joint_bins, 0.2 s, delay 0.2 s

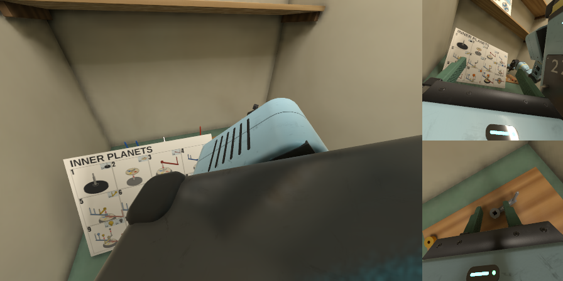R joints -20 36 78 85 -145 64 23, 43 -881 68, 9 -66 -74, -99 -17 3, 45. L joints 3 -2 -11 131 -85 69 -64, 290 -2 181, 15 -94 29, -98 -10 18, 110. Torso joints 427. Base. Head -80 37. Camera 119 -86 551, 14 -79 -60, -98 -18 0

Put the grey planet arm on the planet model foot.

128 128 128 127 128 127 128 105 128 128 128 128 128 128 128 255 128 128 128 128 128 128
